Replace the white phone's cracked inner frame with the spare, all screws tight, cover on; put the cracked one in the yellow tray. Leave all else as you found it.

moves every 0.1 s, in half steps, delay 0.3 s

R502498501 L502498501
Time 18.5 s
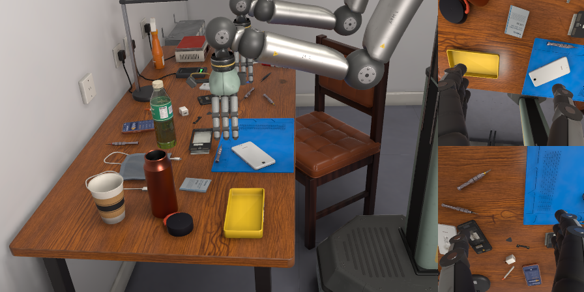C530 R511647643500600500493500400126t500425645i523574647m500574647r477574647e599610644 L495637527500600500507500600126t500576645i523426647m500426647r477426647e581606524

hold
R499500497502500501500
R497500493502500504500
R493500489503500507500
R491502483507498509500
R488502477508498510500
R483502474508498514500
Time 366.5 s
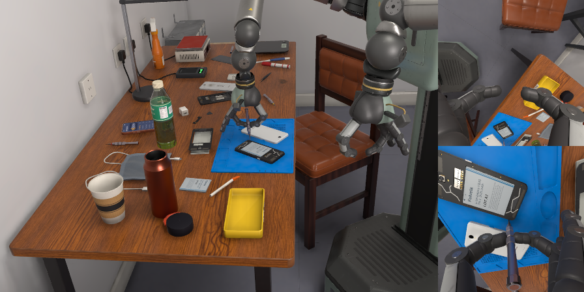C530 R510673588501600504405499531005t500487629i523581644m500510631r477581644e527565647 L568635470484598493409483461026t500523629i523398629m500479631r477398629e645553444

R505500503500618500500
R505498503500618500500e499518513
R504498500500618500500
R505498499500618500500
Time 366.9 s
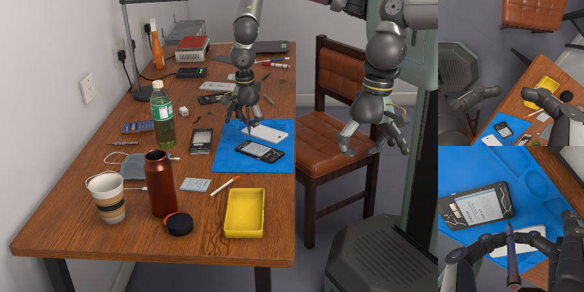C530 R510672588503600502455500589005t500487629i523581644m500510631r477581644e526569651 L568635470484598493409482461026t500523629i523398629m500479631r477398629e645553444

R505500499500620500500
R505500499499620502500e500516512
R504500498502620501500
R502498497500618500500
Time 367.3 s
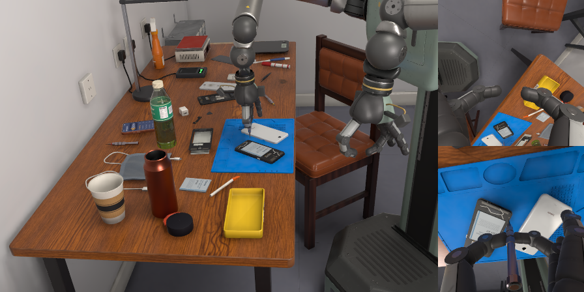C530 R511672587504600498541500591005t500487629i523581644m500510631r477581644e526574655 L568635470484598493409482461026t500523629i523398629m500479631r477398629e645553444

R502498497500618500500e500508504
R502498497500618500500e500490496
R501498498500618500500
R499498497500618500500e497508493
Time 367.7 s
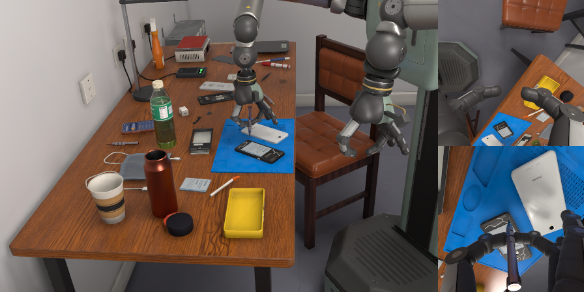C530 R511672587501600496597500525005t500487629i523581644m500510631r477581644e527576657 L568635470484598493409483461026t500523629i523398629m500479631r477398629e645553444

R498500499500618500500e498494485
R498498499502618501500e498486485
R498496499502618501500
R499498502500620500500e498492485
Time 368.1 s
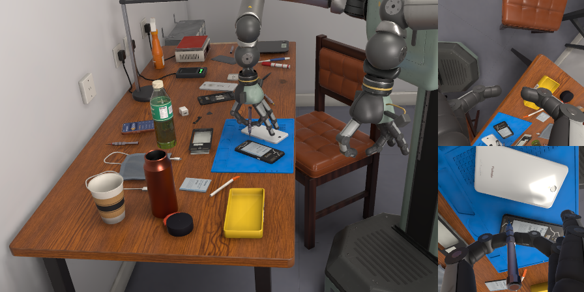C530 R511672586498600497581500441005t500487629i523581644m500510631r477581644e526575656 L568635470484598493409482461026t500523629i523398629m500479631r477398629e645553444

R497500501499620502500
R497498501499618502500e498492485
R498498503500618500500e498488480
R498498503500618500500
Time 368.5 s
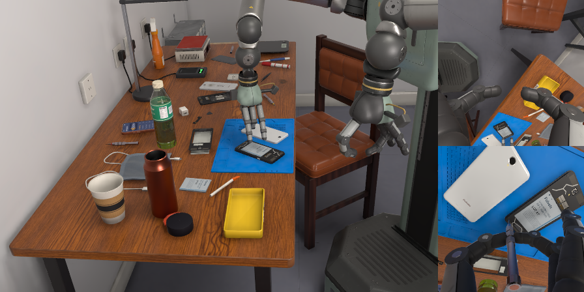C530 R510672586495600500504500400005t500487629i523581644m500510631r477581644e526574653 L568635470484598493409482461026t500523629i523398629m500479631r477398629e645553444

R500500504500618500500e496508491
R500500507500620500500e499494490
R501498505499610502500
R501498503499568502500e499500497
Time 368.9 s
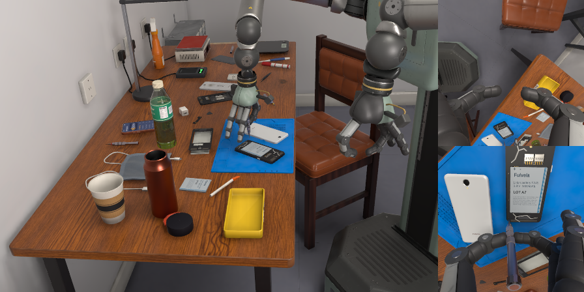C530 R510672586497600503425500434005t500487629i523581644m500510631r477581644e525573651 L568635470484598493409482461026t500523629i523398629m500479631r477398629e645553444

R501498503500524500500
R502496501500504500500
hold
hold
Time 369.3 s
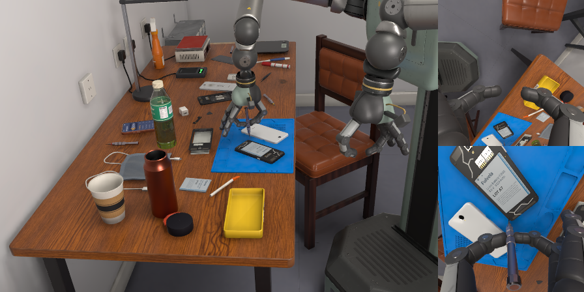C530 R509672587499600504402500481005t500487629i523581644m500510631r477581644e525572650 L568635470484598493409482461026t500523629i523398629m500479631r477398629e645553444

R502508501
R502516501
R502512501
R502502501500492500500
R502502501500450500500
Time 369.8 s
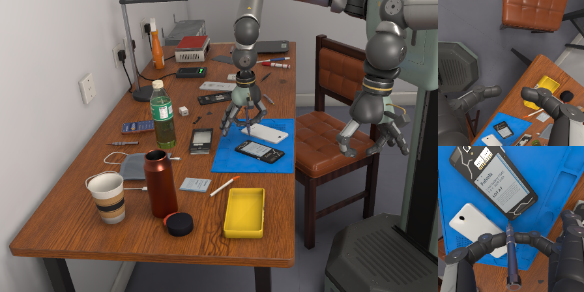C530 R510674587499600504402500481005t500487629i523581644m500510631r477581644e525573650 L568635470484598493409482461026t500523629i523398629m500479631r477398629e645553444

R501502498500406500500e501488494
R502502497500384500500
R504502498500380500500e503482495
R504502500500378500500
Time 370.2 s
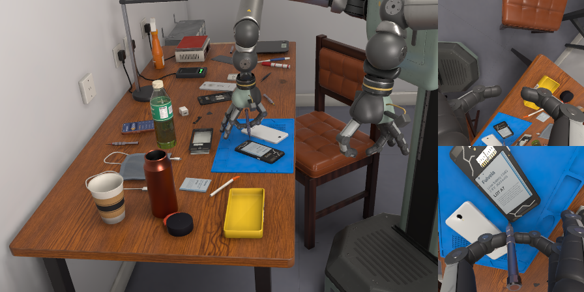C530 R510674587498600503414500448005t500487629i523581644m500510631r477581644e525572650 L568635470484598493409483461026t500523629i523398629m500479631r477398629e645553444

R504502500500378500500
R504502500500382500500e504486505
R506502501498382499500
R506502501498382499500
